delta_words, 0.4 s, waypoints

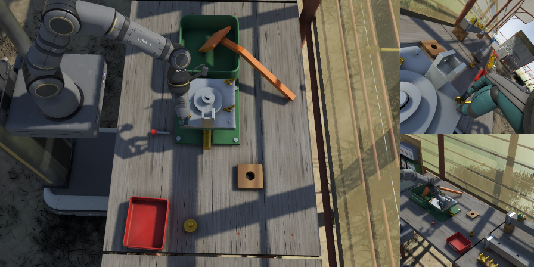R -49 1106 515, 0 100 0, 3 0 -100, 5, tips 13 25 105, 13 49 106, 5 36 61. Base. Camera 1224, 0 92 39, 100 0 0

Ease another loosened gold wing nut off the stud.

R up 6 tipaway 0 close 5t501514496i501489496m500500496 B500500500
